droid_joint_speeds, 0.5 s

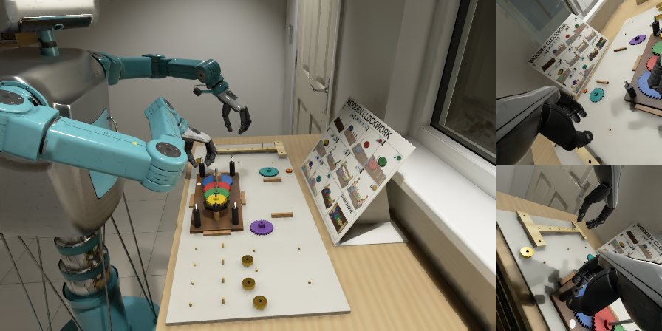R joints 70 -4 -87 103 26 -94 79, 385 137 74, 4 1 -100, 94 35 4, 25, tips 15 27 124, 24 67 125, 7 67 125. L joints 76 67 -71 113 68 -58 24, 504 272 135, 0 0 -100, -91 42 0, 26, tips 15 -26 124, 24 -67 126, 6 -68 125. Torso joints 322. Base. Camera 480 -863 564, 5 89 -45, 100 -6 -1

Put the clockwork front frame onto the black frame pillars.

[0.15, 0.05, 0.08, 0.12, 0.17, -0.08, 0.01, 0.58, 0.000, -0.013, 0.001, -0.003, 0.013, 0.002, 0.000, 0.013, 0.000, 0.02, 0.01, 0.02, -0.15, 0.31, 0.06, -0.50, 0.69, 0.000, 0.003, 0.000, 0.000, -0.002, 0.001, 0.000, -0.002, 0.000, 0.001, 0.000, 0.000, 0.000]
